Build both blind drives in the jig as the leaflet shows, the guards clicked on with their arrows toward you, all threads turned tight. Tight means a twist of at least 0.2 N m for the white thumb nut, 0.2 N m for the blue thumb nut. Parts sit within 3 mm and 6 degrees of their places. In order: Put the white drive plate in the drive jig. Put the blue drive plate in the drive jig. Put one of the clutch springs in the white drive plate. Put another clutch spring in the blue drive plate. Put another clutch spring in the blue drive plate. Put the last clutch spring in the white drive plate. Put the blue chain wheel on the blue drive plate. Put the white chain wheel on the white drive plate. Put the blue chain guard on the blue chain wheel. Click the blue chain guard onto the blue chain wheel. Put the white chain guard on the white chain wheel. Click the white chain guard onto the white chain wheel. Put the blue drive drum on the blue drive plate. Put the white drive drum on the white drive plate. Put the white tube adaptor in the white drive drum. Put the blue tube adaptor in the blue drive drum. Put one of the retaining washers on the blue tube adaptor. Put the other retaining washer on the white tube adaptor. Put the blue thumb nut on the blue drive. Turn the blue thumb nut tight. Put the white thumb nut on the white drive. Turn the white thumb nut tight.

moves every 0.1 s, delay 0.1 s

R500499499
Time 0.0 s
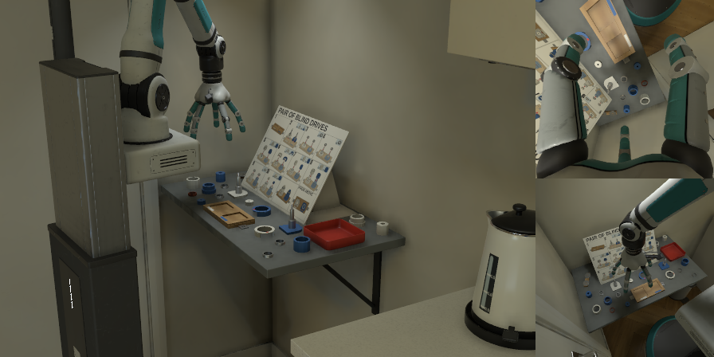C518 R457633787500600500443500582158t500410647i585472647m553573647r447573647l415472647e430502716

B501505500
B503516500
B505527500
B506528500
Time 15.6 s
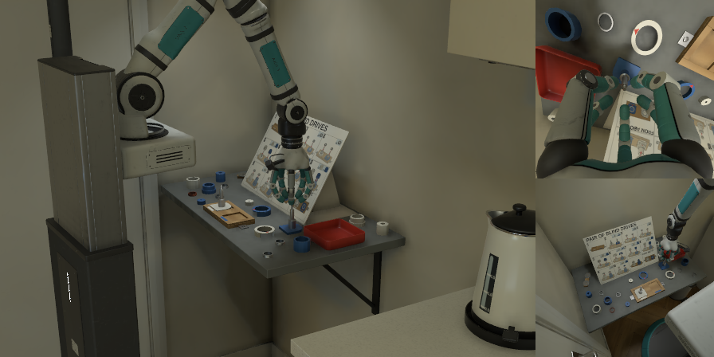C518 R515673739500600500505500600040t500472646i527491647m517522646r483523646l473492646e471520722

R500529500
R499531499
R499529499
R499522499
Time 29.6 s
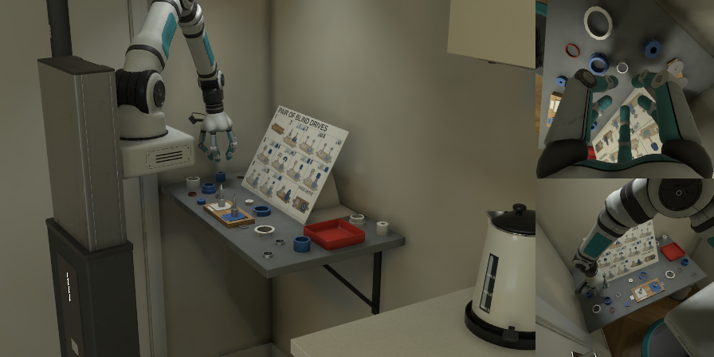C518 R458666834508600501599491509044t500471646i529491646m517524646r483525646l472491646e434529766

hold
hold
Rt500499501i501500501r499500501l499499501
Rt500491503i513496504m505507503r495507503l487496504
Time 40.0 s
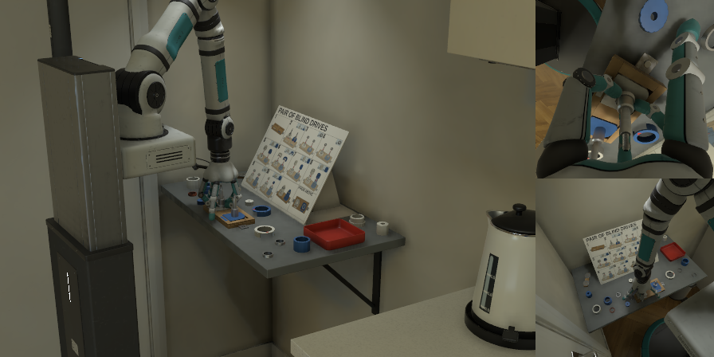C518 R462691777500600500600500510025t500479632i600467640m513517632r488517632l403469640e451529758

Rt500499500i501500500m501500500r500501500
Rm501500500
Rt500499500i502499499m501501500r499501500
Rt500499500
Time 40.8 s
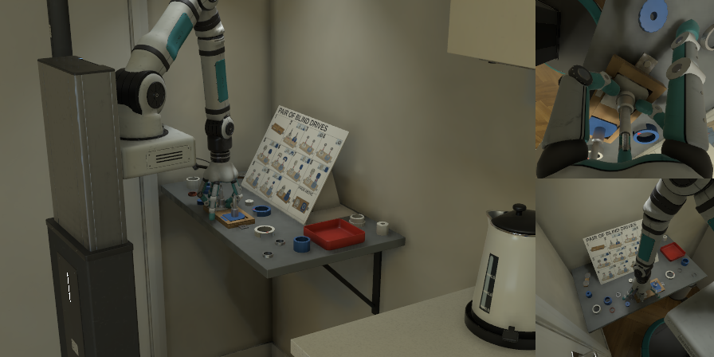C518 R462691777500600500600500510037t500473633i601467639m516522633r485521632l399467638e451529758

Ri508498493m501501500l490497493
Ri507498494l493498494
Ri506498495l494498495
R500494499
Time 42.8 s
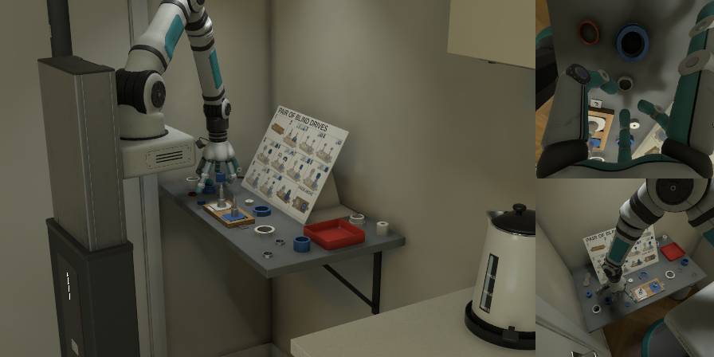C518 R458684809500600500598500482040t500472633i613463629m517523633r484522633l387463629e441531765

hold
hold
hold
hold
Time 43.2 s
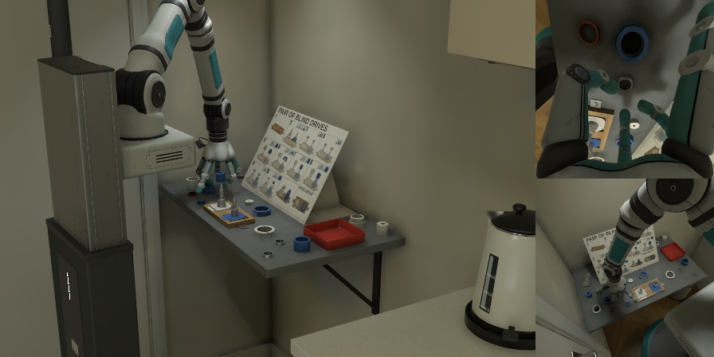C518 R458684809500600500598500482040t500472633i613463629m517523633r484522633l387463629e441531765

R500508499
R499517499
R499523499
R500523499
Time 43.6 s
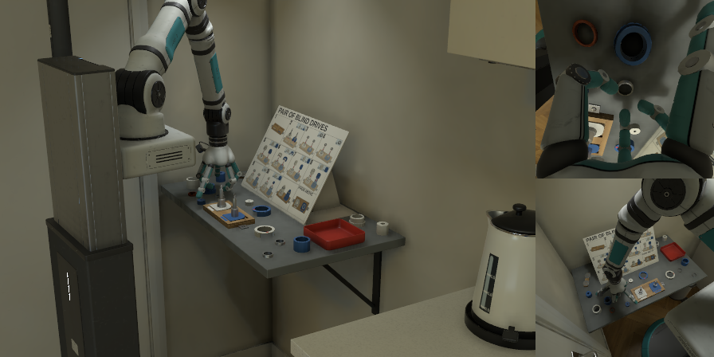C518 R458691810500600500598500482040t500472633i613463629m517523633r484522633l387463629e442536769

R500517498
R500509498
R500503499
hold
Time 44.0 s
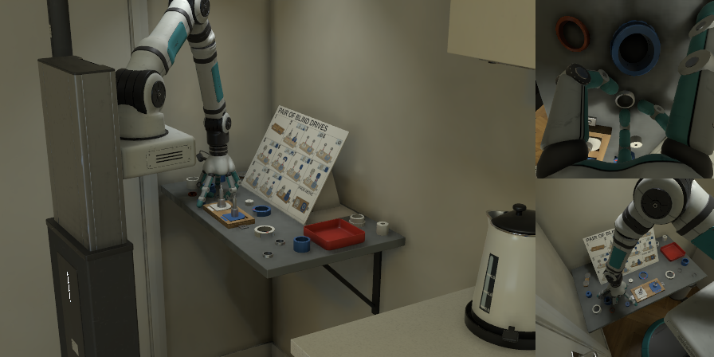C518 R458696810500600500598500482039t500472632i613463629m517523632r484522632l387463629e443540771

hold
Rt500503500m498498500r502497500
Rt500505500m497496500r503496500
hold
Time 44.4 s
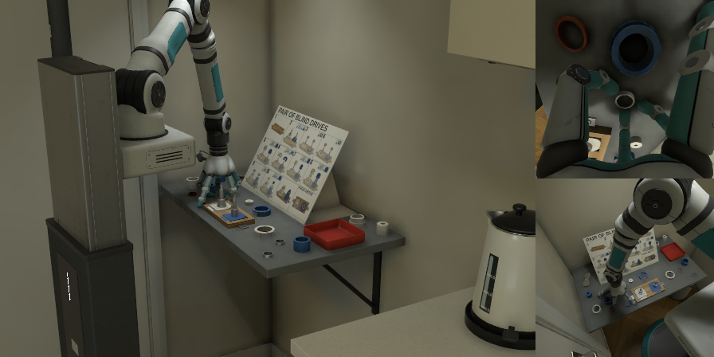C518 R458696810500600500598500482035t500475632i613463629m515521632r485520632l387463629e444540771

R499500498t500504500m497496500r503496500
Rt500503501m497496501r503496501
Rt500503501
Rt500501500m497496500r503496500
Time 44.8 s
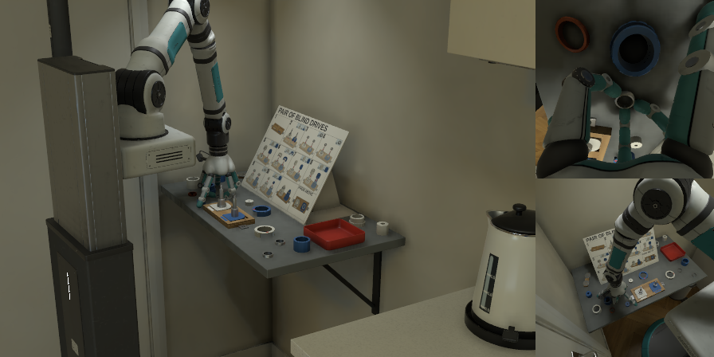C518 R458696810500600500598500482025t500479633i613463629m512517633r488516633l387463629e443540771

Rm500499499r500499499
Rt500502498i497501503m499499498r501499498l503501503
Ri495502505l505502505
R499499498i494502505l506502505
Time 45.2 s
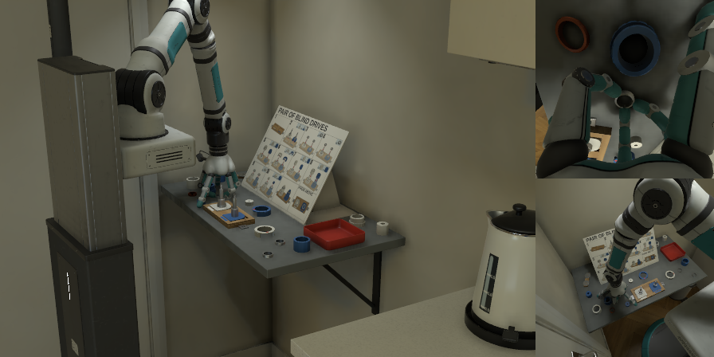C518 R458696810500600500598500482025t500479632i610464632m512517632r489516632l390464632e443540771

R500495498i495502504l505502504
R500490498
R500487499i494502504l505502504
R500479499i494502504l506502504
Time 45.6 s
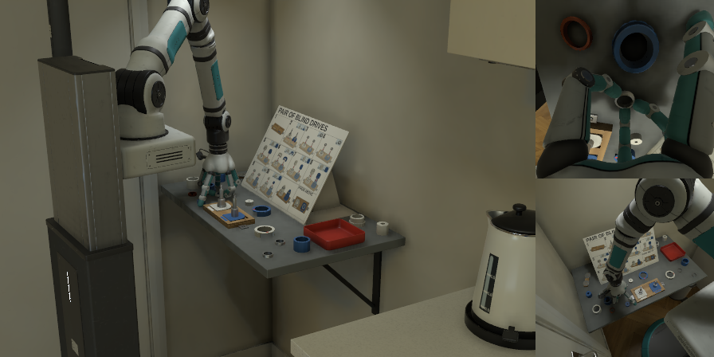C518 R458693809500600500598500482025t500479632i605466636m512517632r488516632l395466636e443537769

R500467498500501500500i494502504
R503461488500502500500i495501503
R508463472500504500500l503501502
R512471457500507500500
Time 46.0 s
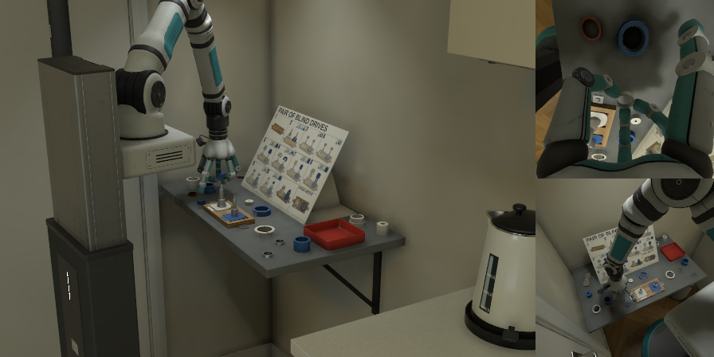C518 R460677802500600500597500477025t500479632i598468640m512517632r488516632l401468640e441525760

R514481450500508500500
R514487447500508500500
R515489446500508500500
R515490446499508500500
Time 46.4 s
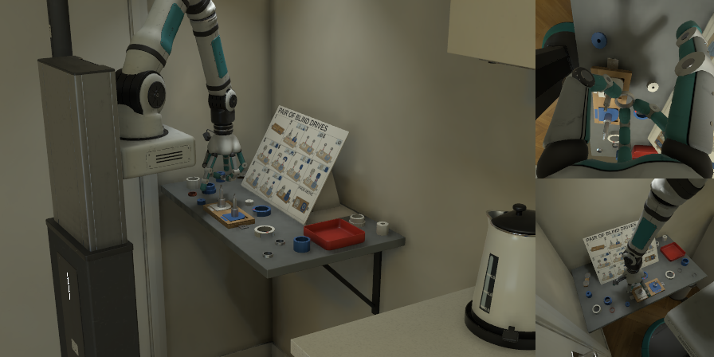C518 R466672782500600501594500467025t500479632i598468640m512517632r488516632l402469641e444516746

R515490446499508500500
R514492450499508500500
R512495456500507500500
R508499467500505500500
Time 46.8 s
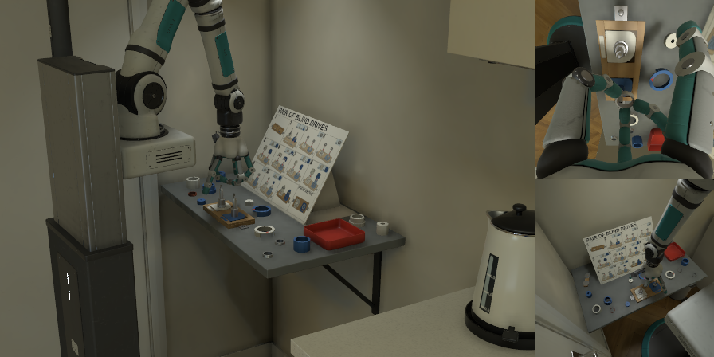C518 R472669761500600501590501456025t500479632i598468640m512517632r488516632l402469641e448511734

R505502481
R502503491499501500500
R501502496
R501501497
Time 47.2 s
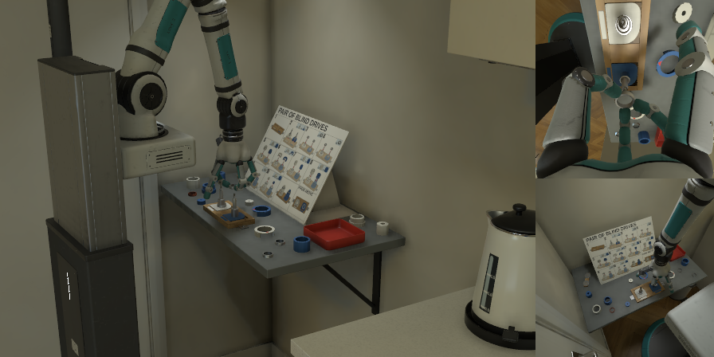C518 R473670756499600500589501454025t500479632i598468640m512517632r488516632l402469641e449511733

hold
hold
Rm500499499r500498499
hold
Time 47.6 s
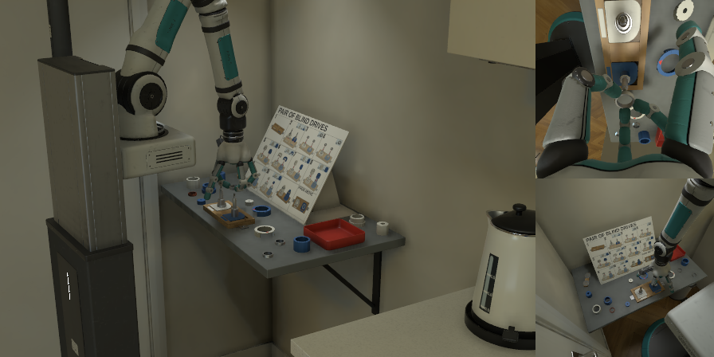C518 R473670756500600500589500454025t500479632i598468640m512517632r488516632l402469641e450511733

hold
hold
hold
R500507498
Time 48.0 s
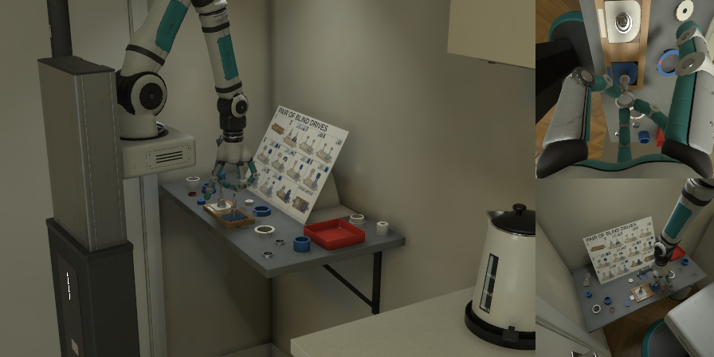C518 R473670756500600500589500454025t500479632i598468640m512517632r488516632l402469641e450511733

R500516498
R500525498
R500528499
R499524499
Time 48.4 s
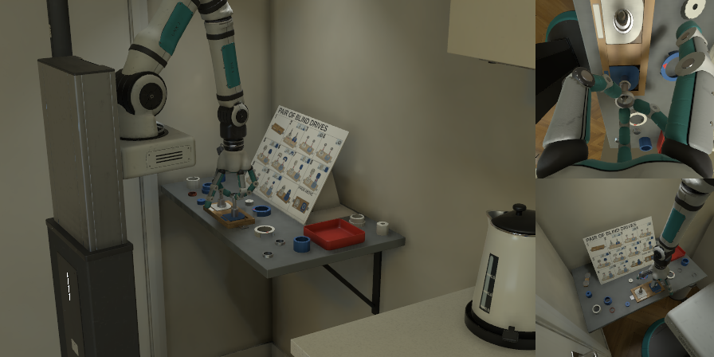C518 R473680756499600500589500454025t500479632i598468640m512517632r488516632l402469641e457518740

R499516499
R499510498
R500508498
R500510499
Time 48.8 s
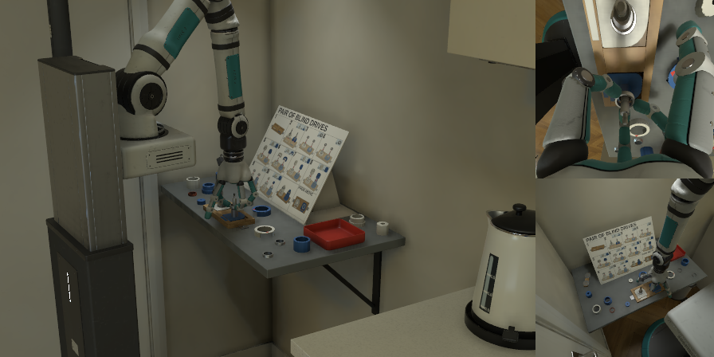C518 R473685756500600500589500454025t500479632i598468640m512517632r488516632l402469641e461522743

R500512499
R500512499
R500510498
R500505498
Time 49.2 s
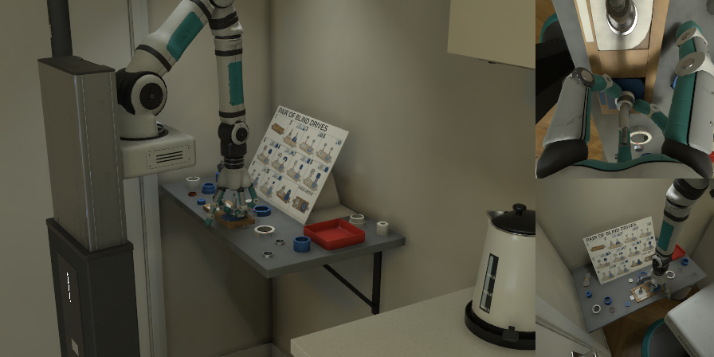C518 R473691756500600500589500454025t500479632i598468640m512517632r488516632l402469641e464527746

R500501499
hold
hold
Rt500501499m499499500r501499499
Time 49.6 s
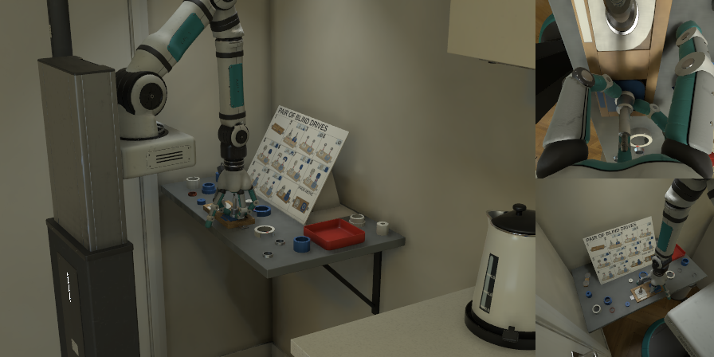C518 R473691756500600500589500454025t500479632i598468640m512517632r488516632l402469641e464527747

Rt500501500m500499500r500499500
Rt500499500m500501500r500501500
Rt500499500m501501500r499501500
Rt500498500r499501500
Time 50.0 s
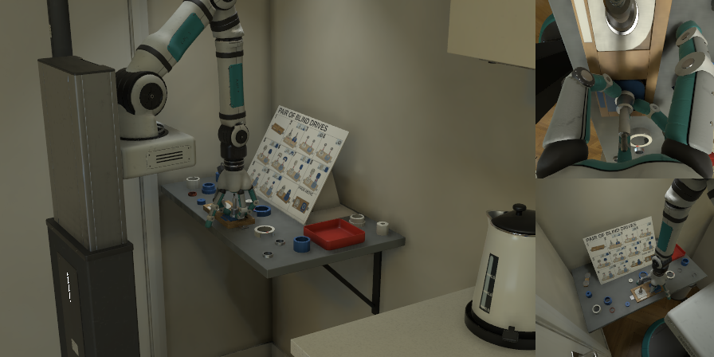C518 R473691756500600500589500454027t500478632i598468640m513518632r488517632l402469641e464527747

Rm501502500r499501500
Rt500495500i501500499m503504500r497504500l499500499
Ri508498495m503504500r496505500l492497495
Ri511497492l489496492
